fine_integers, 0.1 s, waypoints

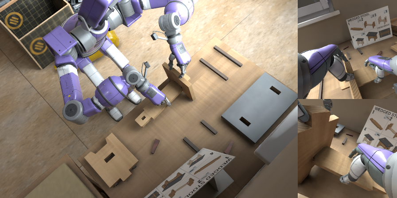R 550 -8 75, 0 28 -96, 100 -2 0, 45, tips 14 6 124, 15 87 125, 6 45 63, -10 43 56. L 553 87 209, 1 -31 -95, -100 3 -2, 29, tips 15 -16 124, 15 -75 125, 6 -46 62, -10 -43 55. Base. Camera 1064 -391 1332, -40 24 -89, 69 72 -12
54991,-842,7497,-20963,-20441,-2941,4514,1408,577,12424,1473,8684,12533,617,4498,6278,-1010,4301,5551,55251,8692,20909,20196,-20905,3389,2931,1508,-1596,12436,1537,-7502,12523,618,-4552,6242,-992,-4326,5523,0,0,0

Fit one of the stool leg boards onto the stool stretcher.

55002,-1407,6497,-20493,-20009,-3814,3042,1499,2763,12230,1614,6508,12339,619,4504,6276,-1009,4305,5543,55147,6851,20709,20568,-21301,2797,1410,1705,-3695,12037,1767,-5394,12013,620,-4554,6233,-990,-4330,5516,37,-34,8
